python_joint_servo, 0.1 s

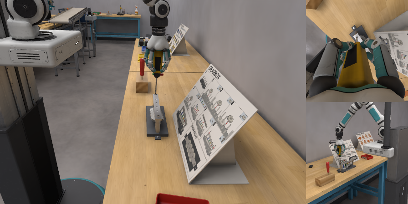R joints -19 28 114 0 37 106, 518 155 1080, 1 0 -100, 5 -100 0, 42, tips 0 -25 146, 25 -8 146, 19 26 146, -17 25 145, -26 -8 146. Torso joints 866. Base. Camera 481 -791 1372, 2 90 -44, 100 -1 3
arm.servo_j([-0.324, 0.487, 1.990, 0.002, 0.653, 1.843])
arm.gripper.move(0.042)
arm.move_thumb(0.000, -0.025, 0.146)
arm.move_index(0.025, -0.008, 0.146)
arm.move_middle(0.019, 0.026, 0.146)
arm.move_ring(-0.017, 0.025, 0.145)
arm.move_little(-0.026, -0.008, 0.146)
torso.move(0.866)
base.move(0.000, 0.000, 0.000)

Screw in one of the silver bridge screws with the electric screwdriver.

arm.servo_j([-0.324, 0.496, 1.993, 0.002, 0.643, 1.843])
arm.gripper.move(0.028)
arm.move_thumb(0.000, 0.004, 0.129)
arm.move_index(-0.013, -0.003, 0.120)
arm.move_middle(-0.001, -0.006, 0.124)
arm.move_ring(0.001, -0.005, 0.124)
arm.move_little(0.013, 0.002, 0.117)
